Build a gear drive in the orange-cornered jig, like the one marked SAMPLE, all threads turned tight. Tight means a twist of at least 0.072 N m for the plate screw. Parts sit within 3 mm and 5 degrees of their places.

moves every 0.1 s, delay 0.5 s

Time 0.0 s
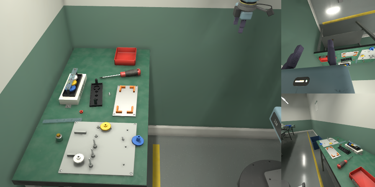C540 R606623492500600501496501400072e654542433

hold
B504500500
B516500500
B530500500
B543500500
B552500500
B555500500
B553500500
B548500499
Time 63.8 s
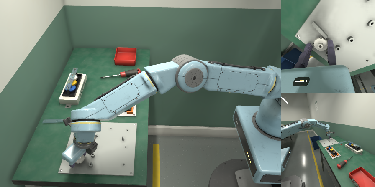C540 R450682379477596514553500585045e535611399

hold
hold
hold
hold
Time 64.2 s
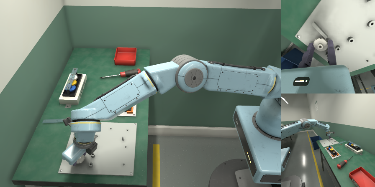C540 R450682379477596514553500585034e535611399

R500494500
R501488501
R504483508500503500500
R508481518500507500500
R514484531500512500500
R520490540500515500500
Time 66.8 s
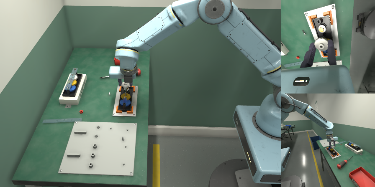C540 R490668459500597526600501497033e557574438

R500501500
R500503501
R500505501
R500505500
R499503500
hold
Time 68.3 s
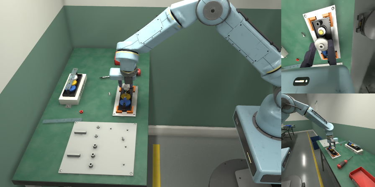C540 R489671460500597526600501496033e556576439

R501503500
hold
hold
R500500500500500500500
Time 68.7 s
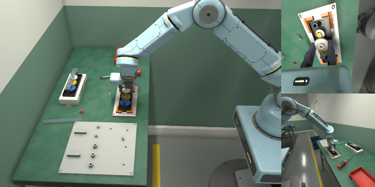C540 R489678460500597526600501496033e554579439

hold
hold
hold
R500500500500500500510
R500500500500500500507
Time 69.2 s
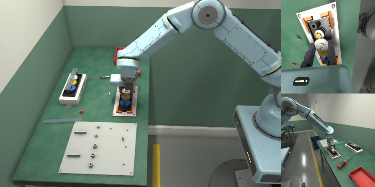C540 R489678460499596526600501496033e553579439

hold
hold
hold
R501500500
R502500500500500499500
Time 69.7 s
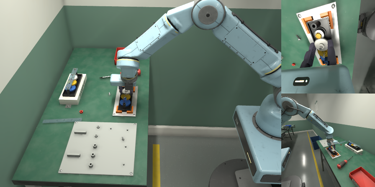C540 R489678460499596526600502496033e554579439

hold
hold
R500496500
R499490500
R498482499500499500500
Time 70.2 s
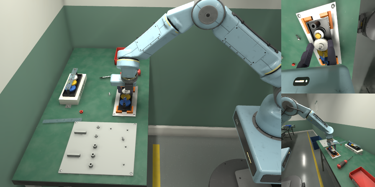C540 R490678460500596526600501496040e554579439

R495479497501497500500
R486483492502493500500
R476491487504488500483
R466501482506483501500
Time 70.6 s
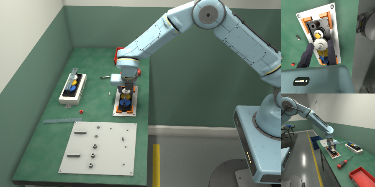C540 R490677460500596526600501496040e554579439

R459507478507480501500
R457511476507479501500
R457512475507479502500
R455511474506478504500
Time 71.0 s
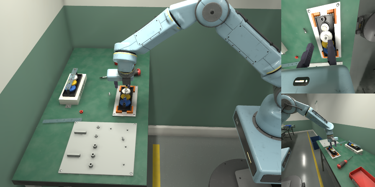C540 R485669457498596528600501504040e555576437

R456511476506479504500
R459510478506480504500
R464510479505482504500
R475508486503487503500
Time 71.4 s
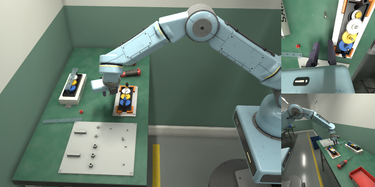C540 R465673446485592537593500538023e545588428

R485506492502493502500
R493503497
R498501499500499501500
hold
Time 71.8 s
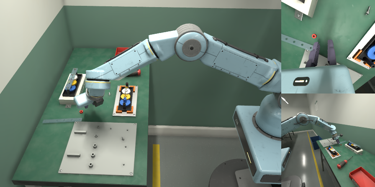C540 R449677437471588538579500561023e539598423

hold
R498503502
R495507505
R492512508
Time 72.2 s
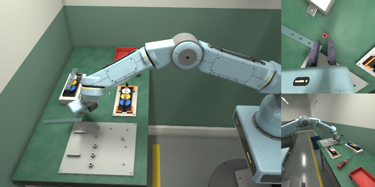C540 R443679434466586537573500568023e536605421

R492514509
R494511506
R497506503
R498502501
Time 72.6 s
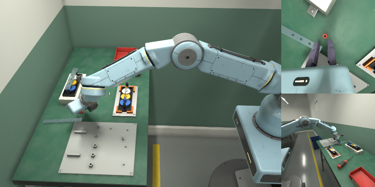C540 R443680435465586537573500568023e536605421

hold
hold
R500500500500500500477
hold
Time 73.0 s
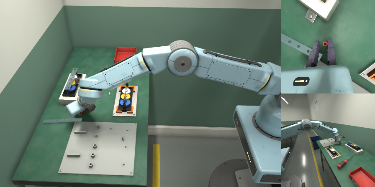C540 R440684438465586537573500568023e534612422

hold
hold
hold
hold
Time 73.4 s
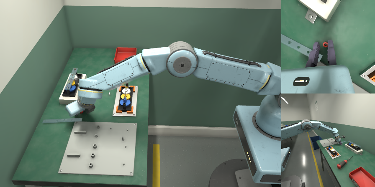C540 R440685438465586537573500568023e534613423

hold
hold
R501495500
R503490501500502500500
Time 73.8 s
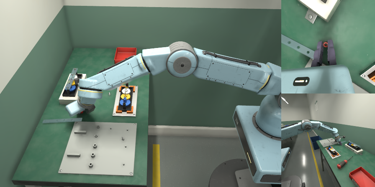C540 R440685438465586537573500568013e534613423

R510485504500508500500
R519483506500515500500
R531483510500525500500
R541486514500533499500
R547488516500537499500
R551488517500540499500
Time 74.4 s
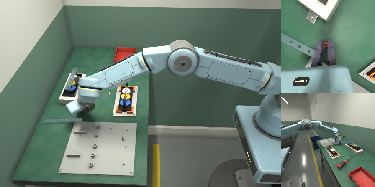C540 R440683438466586537574500567013e534612423

R552489516500541499500
R551490515500541499500
R545492513500536499500
R537495510500530499500e507489509
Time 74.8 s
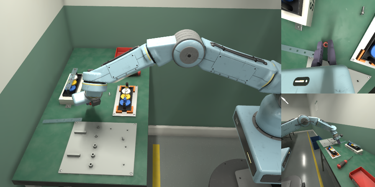C540 R455675443484586548595501531013e539598419

R525499506500521499500
R514502504500512499500
R506502501
R502500500500501500500
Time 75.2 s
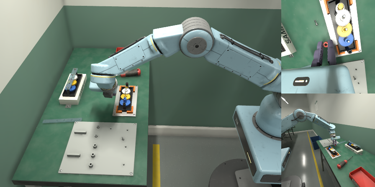C540 R475671450510587549598501478013e543591419

hold
hold
R499502500
R499503500500500501500
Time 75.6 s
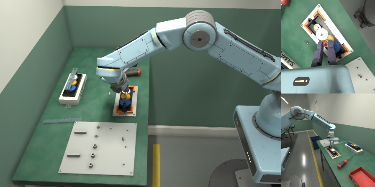C540 R487670453526587543585500447013e545588422

R499504500
R500504500
R500504500
hold
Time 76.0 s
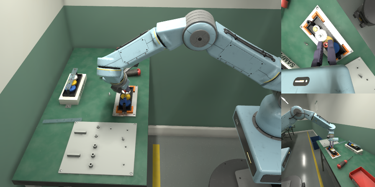C540 R487670453526587543585500447013e545588422

hold
hold
R500504500
R500509500
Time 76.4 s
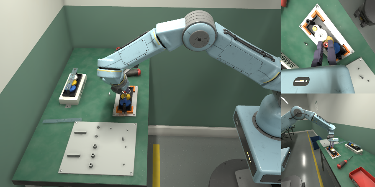C540 R487672453526587543585501447013e544588422

R500509500
R500505500
R500502500
hold
hold
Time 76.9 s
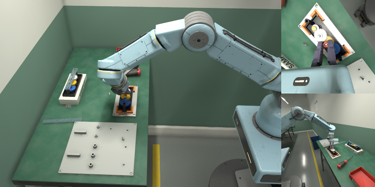C540 R487674453526587543585501447013e544589422

R500500500500500500510
R500500500500500500507
hold
hold
R501500500
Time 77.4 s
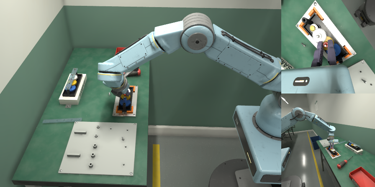C540 R487675453526587543585501447013e543590422

R501500499
R501499499
hold
hold
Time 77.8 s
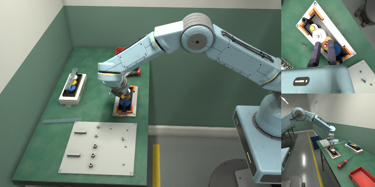C540 R487675453526587543585501447020e543590422

hold
R500495500
R500488500
R499479500500499500500
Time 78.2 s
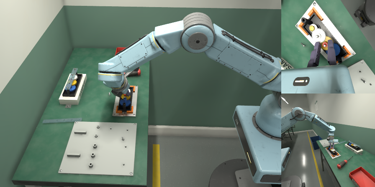C540 R487675452526587543585501447020e543590422

R495475499500495500500
R486480496501485500500
R475490492503474499512
R464502488505463500500
R457510486505456501500
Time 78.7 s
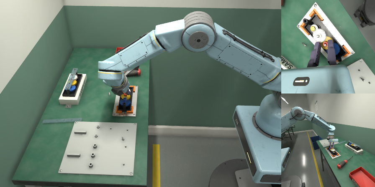C540 R487672452525587543585501447020e545587422

R454513483505452502500
R453514482505451503500
R453514481504451504500
R453514480503450504500
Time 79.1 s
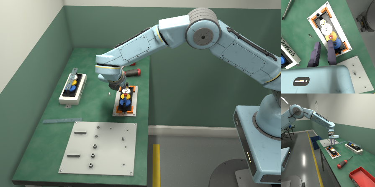C540 R481665451516586549594501467021e546585419

R454514479502450505500
R455514478502452506500
R465511483501461505500
R473508487500470504500
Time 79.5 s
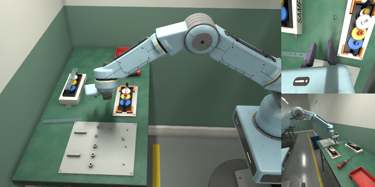C540 R461669444477581554593503536032e544588417

R478506489499475504500
R480506489499477503500
R482505492499480503500
R487503495499485502500
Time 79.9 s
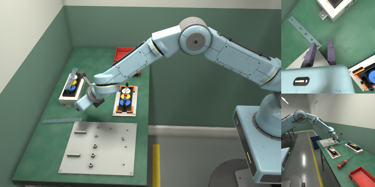C540 R441675434441577526545504589032e541595426

R493502498499492501500
hold
hold
hold
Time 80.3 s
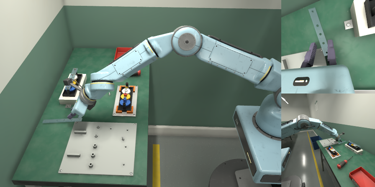C540 R431678429432573500505504600032e539607440

R496502499504500499500
R491504498508500499500
R488508496509501498500
R487511498508501498500
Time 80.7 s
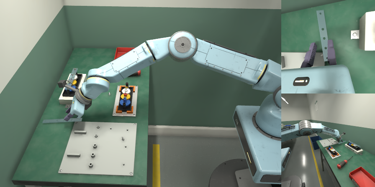C540 R427679427431572490491505600032e538615446

R489509498
R494506499
hold
hold
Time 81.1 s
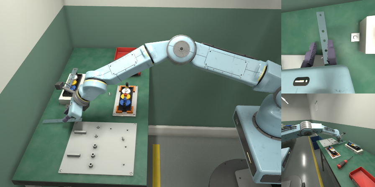C540 R425680427432574496491498600032e536617443

R500500500500500500468
hold
hold
hold
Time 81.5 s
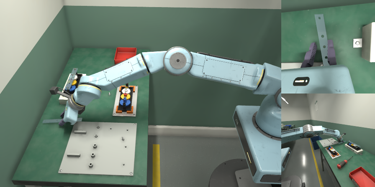C540 R421684426433575500492493599032e533625436

hold
hold
hold
hold
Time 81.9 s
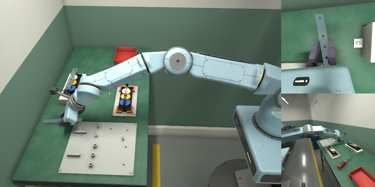C540 R421684426433575500492493599018e533625436

R499501500500500500500
hold
hold
hold
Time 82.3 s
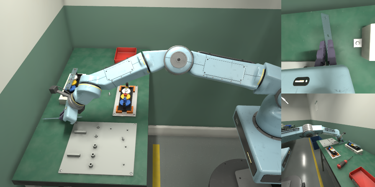C540 R421682425433574500492493599007e533624436

hold
R499501500500500500500
hold
R500501500
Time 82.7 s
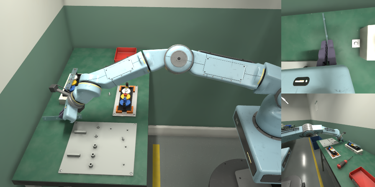C540 R421680426432574500492492599003e534623436

hold
hold
hold
R500500500
hold
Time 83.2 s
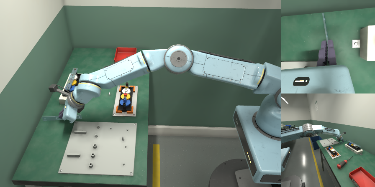C540 R421680426432573500492492599003e534623436

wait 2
R500501500500500500525
R500506501500500499500
R501511502
R501509501500500499500
hold
R502497500
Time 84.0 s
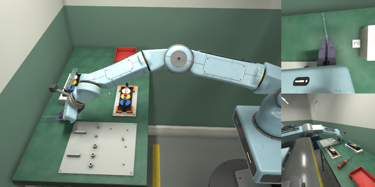C540 R421680426432573500492493599004e534622436

R505495501
R509491502
R513490501
R513490501
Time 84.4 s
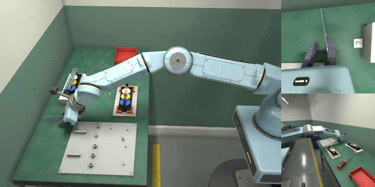C540 R421684426433574500492493599031e533625436

R510493501
R505497500
hold
hold
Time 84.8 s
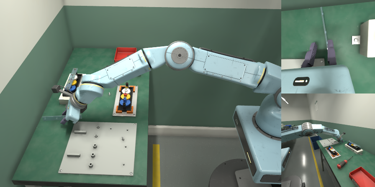C540 R425680427433574500492492599031e535617439

hold
R496500500497501500500
R492500500494501501500
R490504501495500501500
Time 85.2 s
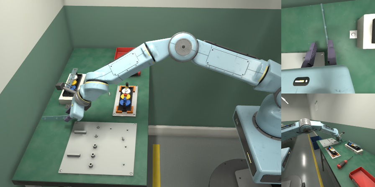C540 R428679427433574500492493599031e537612440

R491507500
R493508498499500500500
R496505497
R498502499
hold
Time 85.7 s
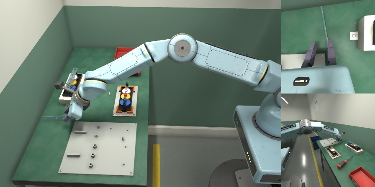C540 R425679427433574497493498600031e536617441

R500500500
R500500500500500500469
R500500500
hold
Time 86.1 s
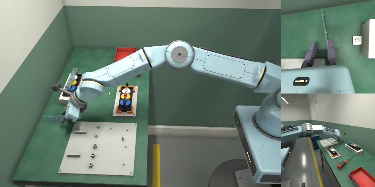C540 R423682426433574495492499600031e535622440

hold
hold
hold
hold
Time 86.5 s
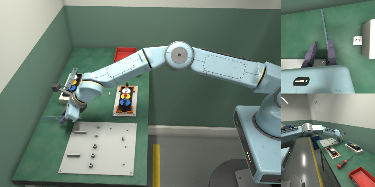C540 R423681426433574496492499600029e535622439

hold
R500495500
R501489501500501500500
R503482502501504500500
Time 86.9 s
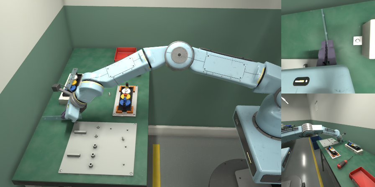C540 R423681426433574495492499600003e535622439

R507479504502507500500
R512483506504513499500
R518489510505519498500
R521493512506522498500
R528495518507529498500
